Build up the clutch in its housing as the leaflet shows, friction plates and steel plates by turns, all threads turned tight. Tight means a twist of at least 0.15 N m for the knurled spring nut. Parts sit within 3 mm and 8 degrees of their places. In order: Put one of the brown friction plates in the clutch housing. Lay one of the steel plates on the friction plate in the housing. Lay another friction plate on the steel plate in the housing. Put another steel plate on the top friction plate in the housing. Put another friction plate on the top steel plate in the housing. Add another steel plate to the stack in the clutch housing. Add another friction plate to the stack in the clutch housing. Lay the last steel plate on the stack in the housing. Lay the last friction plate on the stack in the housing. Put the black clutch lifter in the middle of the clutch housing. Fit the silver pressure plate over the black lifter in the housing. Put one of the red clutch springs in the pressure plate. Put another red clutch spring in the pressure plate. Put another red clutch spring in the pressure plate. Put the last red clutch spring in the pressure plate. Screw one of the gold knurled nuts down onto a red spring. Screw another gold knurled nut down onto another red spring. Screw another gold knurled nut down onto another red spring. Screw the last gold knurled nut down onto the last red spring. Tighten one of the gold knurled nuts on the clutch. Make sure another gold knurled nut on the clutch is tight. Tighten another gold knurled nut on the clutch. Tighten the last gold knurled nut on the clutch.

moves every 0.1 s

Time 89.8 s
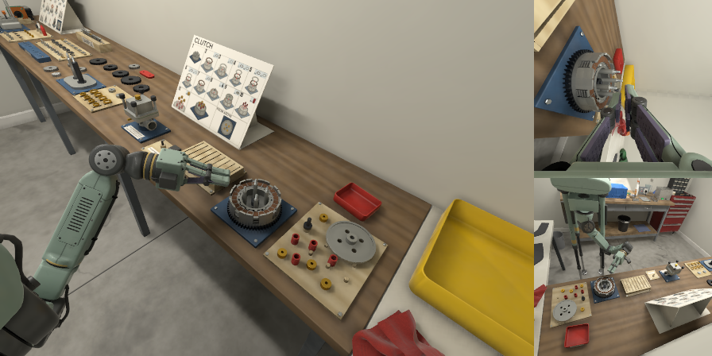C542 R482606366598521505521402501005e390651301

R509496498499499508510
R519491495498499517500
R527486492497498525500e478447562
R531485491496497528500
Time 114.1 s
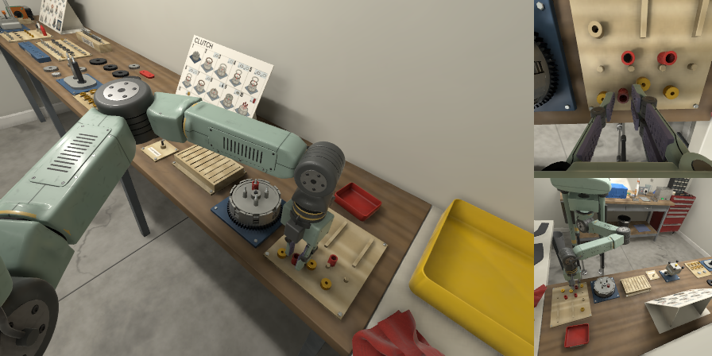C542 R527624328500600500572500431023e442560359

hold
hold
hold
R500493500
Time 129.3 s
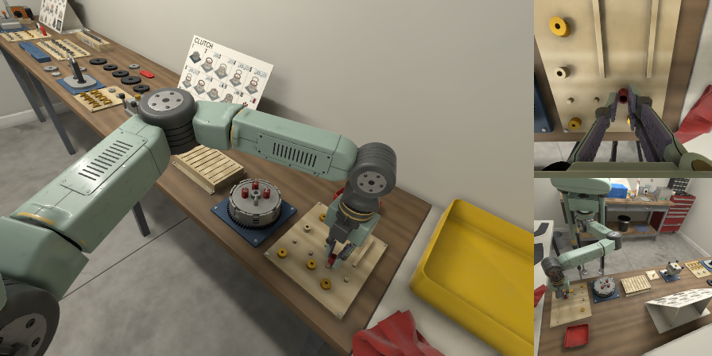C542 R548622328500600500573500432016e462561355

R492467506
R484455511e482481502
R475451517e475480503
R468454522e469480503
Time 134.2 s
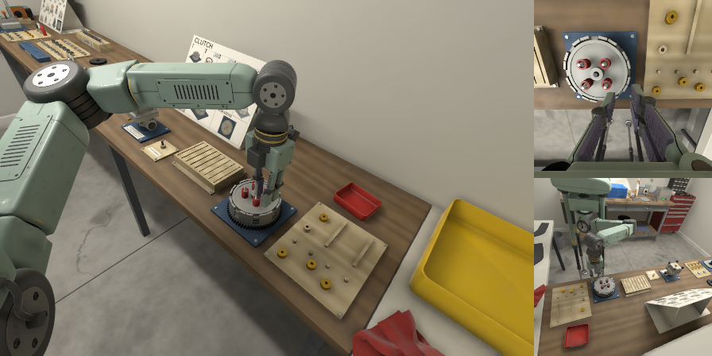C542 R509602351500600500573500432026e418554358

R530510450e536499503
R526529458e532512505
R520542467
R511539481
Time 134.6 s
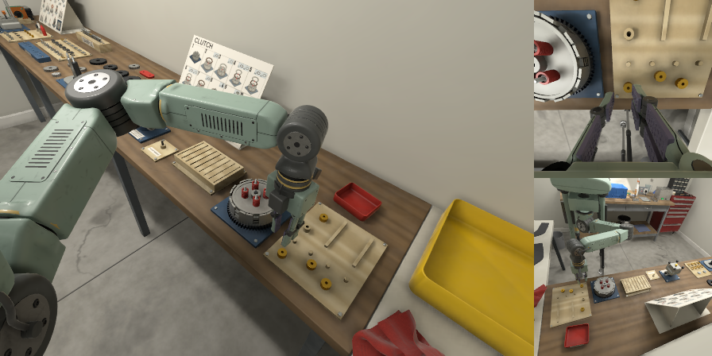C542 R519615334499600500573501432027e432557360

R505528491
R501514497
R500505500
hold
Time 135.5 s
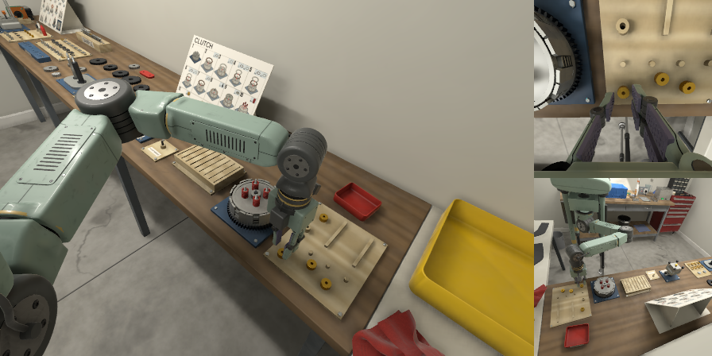C542 R520622333500600500573500432027e433562360

R499513500
R500511500
R500510500
R500506500
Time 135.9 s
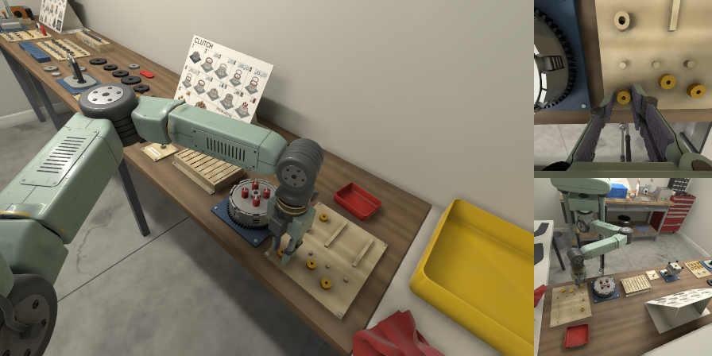C542 R519627333500600500573500431027e433564361

R500503500500500500486
R500501500500499500500
hold
R500500500500499500500
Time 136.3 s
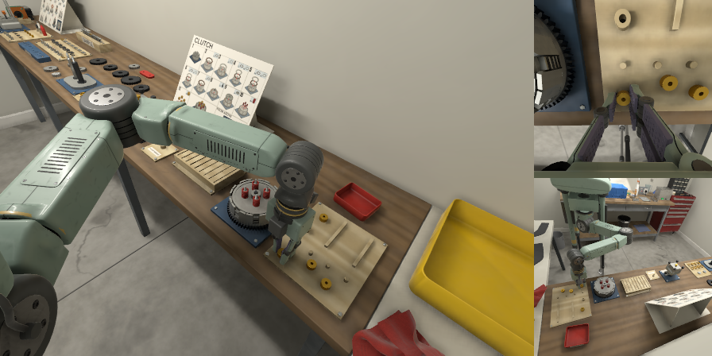C542 R519628333500600500573500432020e433564361

hold
hold
R500492500
R499482502500499500500
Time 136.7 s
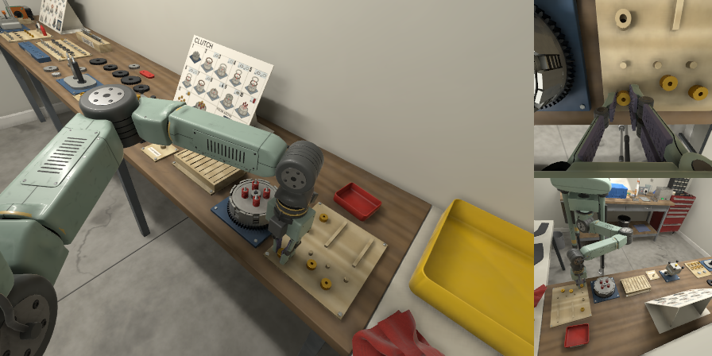C542 R519627333500600500573500432019e433564361

R496466510500492500500
R491453520500483500500
R486447531500474500500
R483453539500467500500
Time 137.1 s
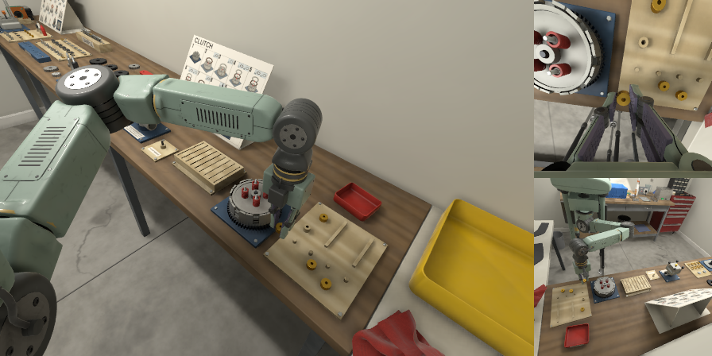C542 R516609341500600500587500450019e427554359

R479469551500457500500
R476486558500451500500e474490494
R475497559500451500500
R478502552500457500500
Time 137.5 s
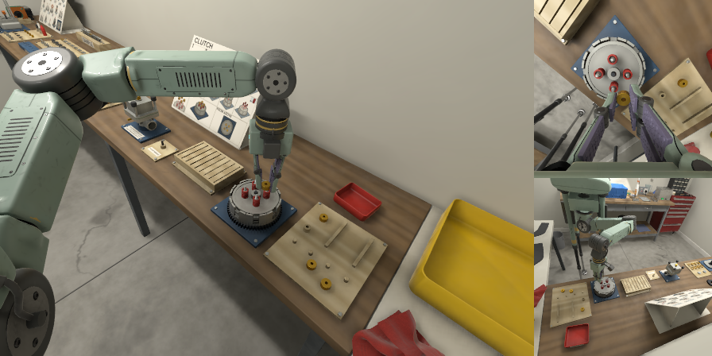C542 R505600366500600499597500522019e415548356

R485509535500470500500
R491515521501483501500
R497512508501493501500
R500505502
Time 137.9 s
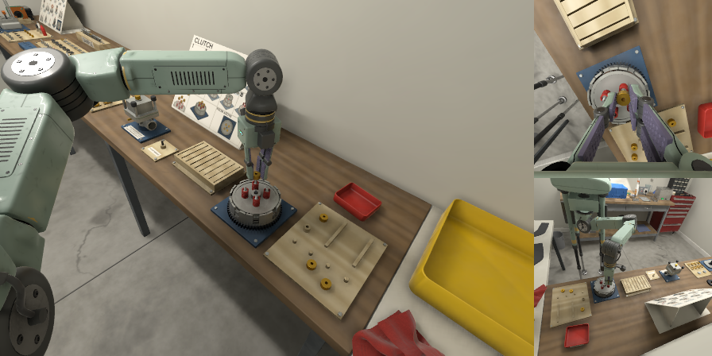C542 R502605374500600500590500544019e414549356

R500501500
hold
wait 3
R500501500
R500502500
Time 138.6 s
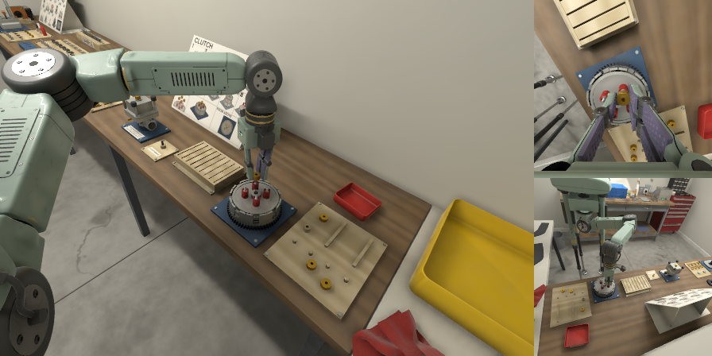C542 R502605374500600500590500544019e414549356

R500503500
R500504500
R500505500
R500506500
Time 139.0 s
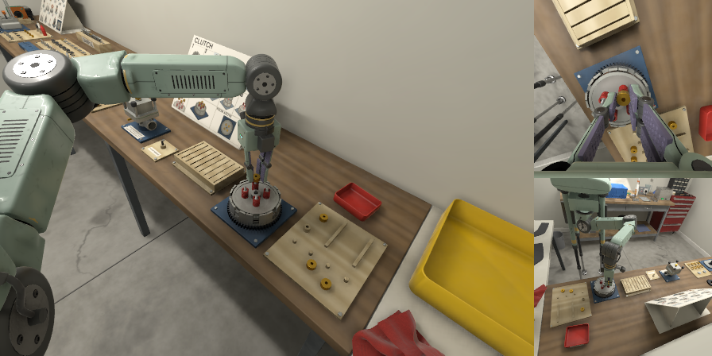C542 R502607374500600500590500544019e414550356

R500506500
R500505500
hold
hold
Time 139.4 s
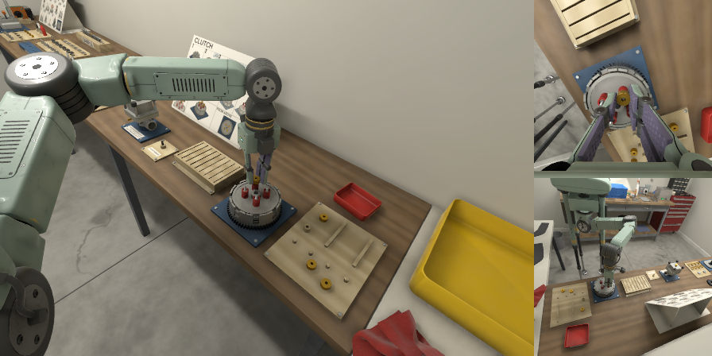C542 R502608374500600500590500544019e414551356

R500501500500525499506
R500501500500550499500
R500500500500561500500
R500500500500562500500
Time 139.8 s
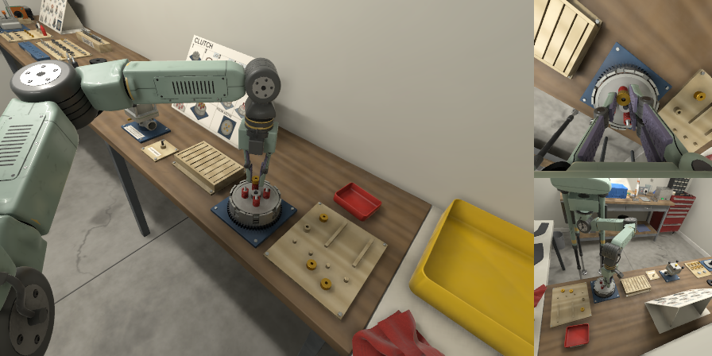C542 R502608374500600500597500477019e413554357

R500500499500562500500
R500501499500560500500
R500501499500560500500e502513503
R500501499500562500500
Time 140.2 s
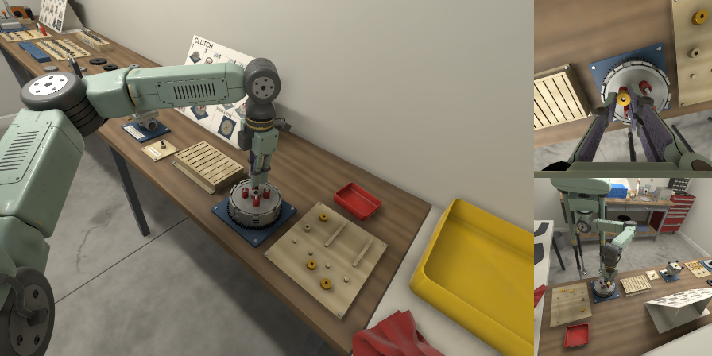C542 R502608374500600500545500410019e414559358

R500501499500561500500
R500501499500563500500
R500501499500560500500
R500501499501560500500e499495499
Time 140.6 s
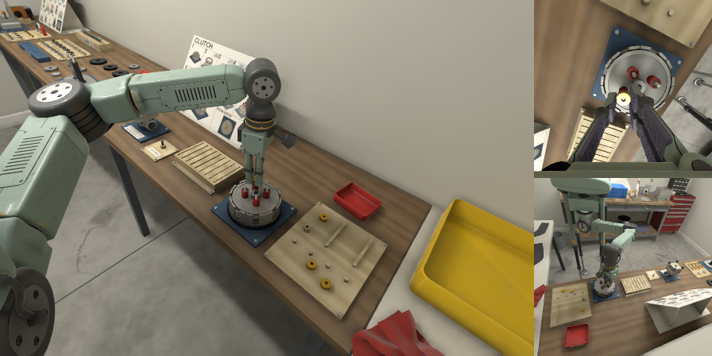C542 R502608374500600500457500410019e414563359

R500501499501561500500
R500501499500561500500
R500501499500562501500
R500501499500561500500e500501500
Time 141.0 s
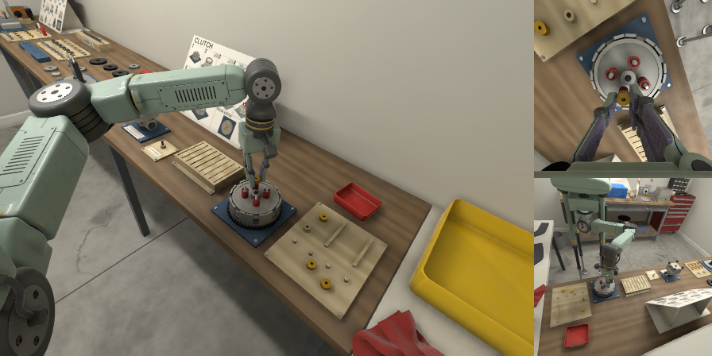C542 R502608374500600500403500477019e414563359

R500501499500560500500e500493499
R500501499500553500510
R500501499500512500505
R500500500500467500500
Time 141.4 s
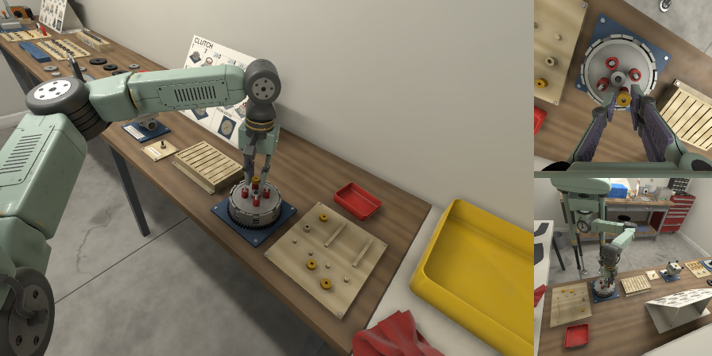C542 R502609374500600500402500518025e414562359

R500499501500443500500
R500499500500439500500
R500500500499439500500
R500500500499439500500
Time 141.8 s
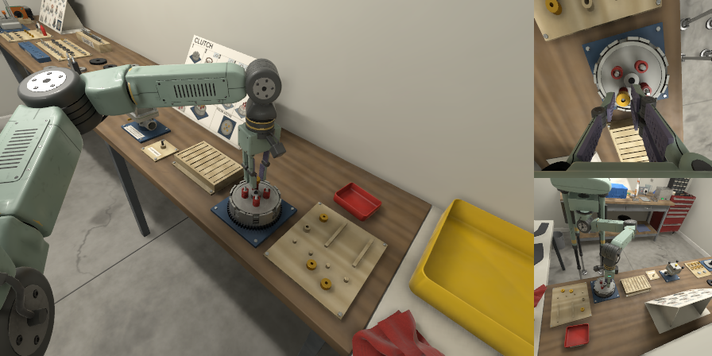C542 R502609374500600500423500436025e414557358

R499500501500439500500
R499500501500438500500
R500500500500440500500
R500500500500440500500
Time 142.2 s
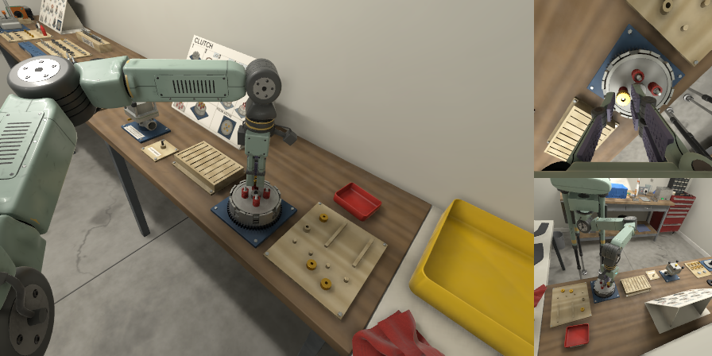C542 R502609374500600500502500400025e414552357

R500500499499438500500
R500500500500438500500
R499500500500438500500e500489496
R500499500500440499500e499498499
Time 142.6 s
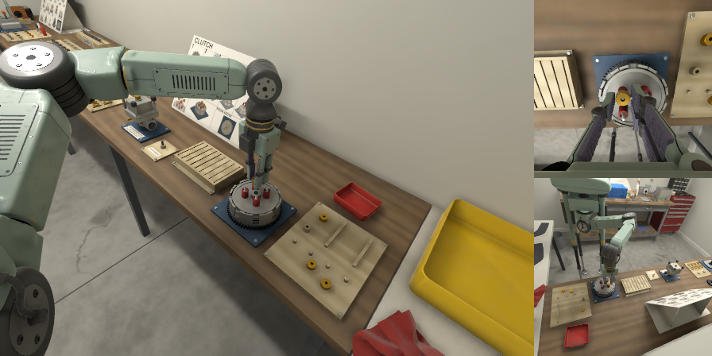C542 R502609374500600500586500449025e414547355

R499500500500438500500
R500500499499439500500e501502501
R500500499500438500500e500502501
R500500500500447500491
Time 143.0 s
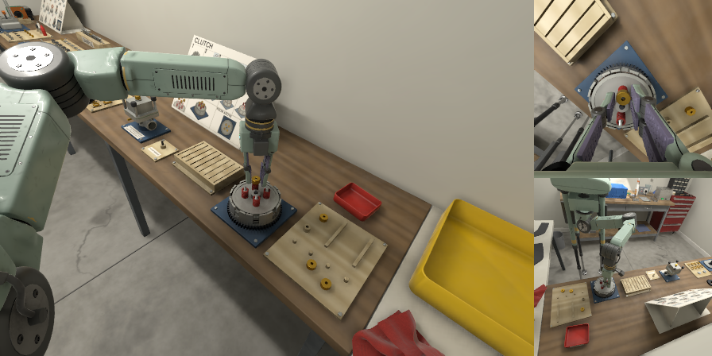C542 R502609374500600500597500523025e414547355

R500500500500489500500
R500500500500534500500
R500501500500556500500
R500501500500561500500
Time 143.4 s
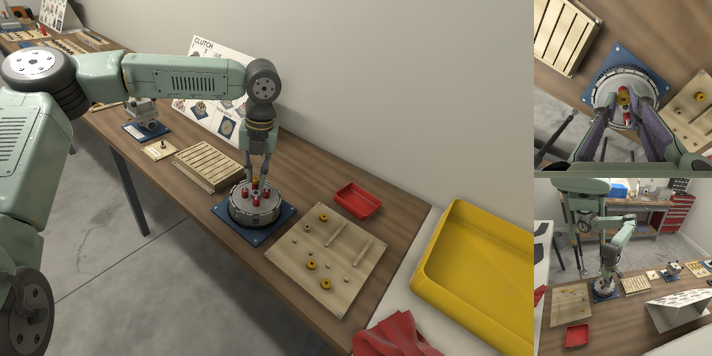C542 R502608374500600500597500478020e413549356

R500501500500563500500
R500501500500561500500
R500501500500562500500
R501501500500561500500
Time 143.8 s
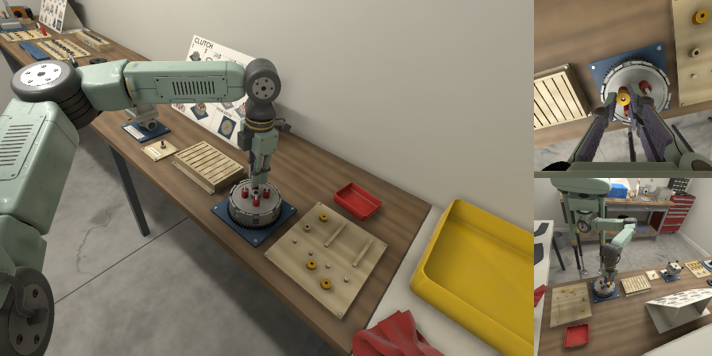C542 R502609374500600500543500410020e413554357

R501501499500561500500
R501501499500561500500
R501501499500561500500
R501501499500562500500
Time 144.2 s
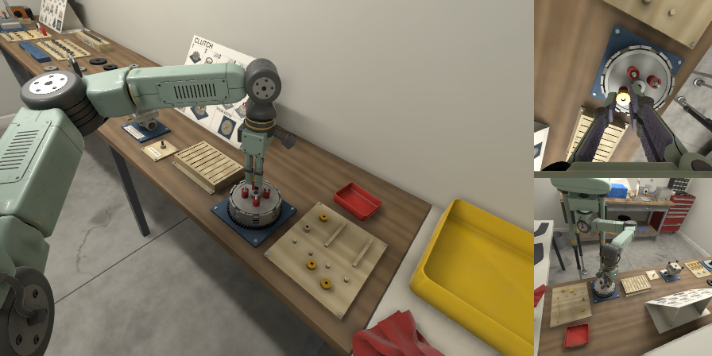C542 R502609374500600500458500409020e414559358

R501501499500562500500
R501501499500562500500
R500501499500562500500
R500501499500561500500e499503500
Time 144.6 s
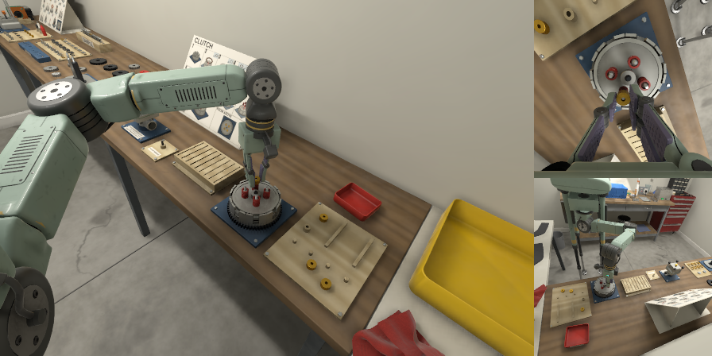C542 R502609374500600500403500476020e415562359

R500501498500562500500e498497499
R500501498500553500510
R500501499500513500505
R500500500500467500500
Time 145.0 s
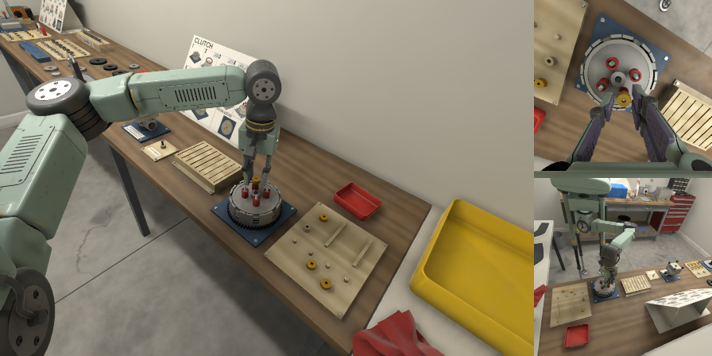C542 R502609374500600500402500518027e414562359

R500499501499444500500
R500500500499439500500
R500500501500439500500
R500500500500439500500
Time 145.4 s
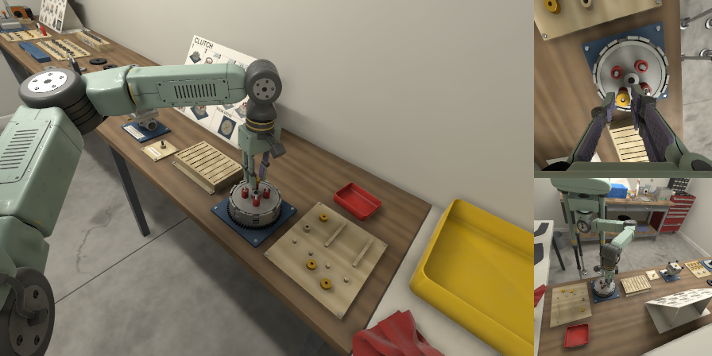C542 R502609374500600500423500436025e414558358

R500500500500439500500
R500500500500438500500
R500500500500438500500
R499499500500438500500
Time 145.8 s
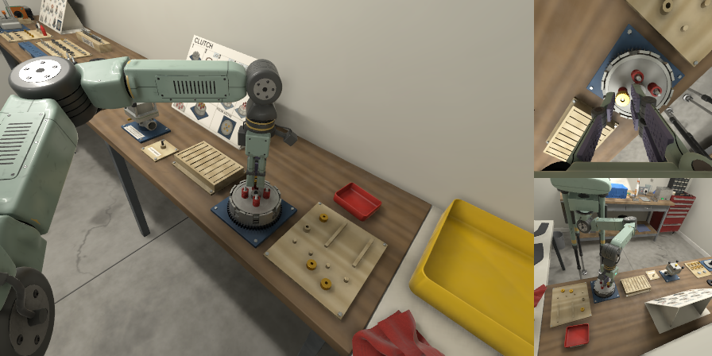C542 R502609374500600500502500400025e414553357

R499500500500439499500
R500500500500438499500
R500500500499439500500
R500500500499439500500e500497499
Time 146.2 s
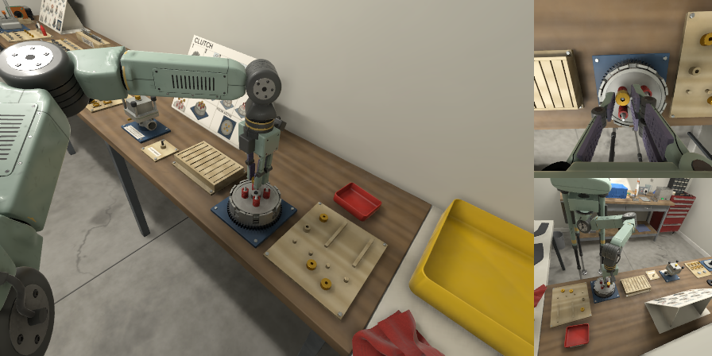C542 R502609374500600500579500439025e414547355

R499500500500438500500e499500500
R499500499500438500500e499498499
R500499499500440500500e500501500
R500500499499444500500
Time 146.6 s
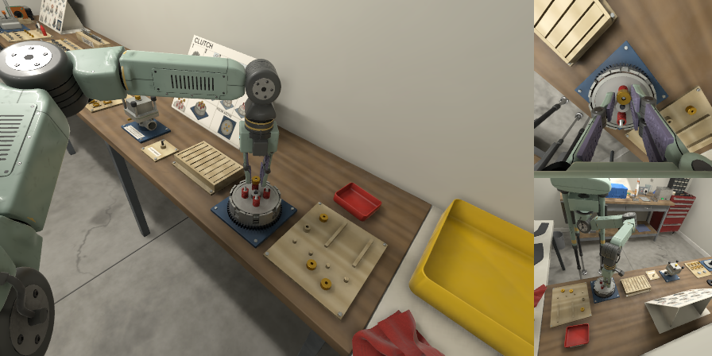C542 R502609374500600500595500532025e413546355

R500501500499463500500
R500500501500486500500
hold
hold
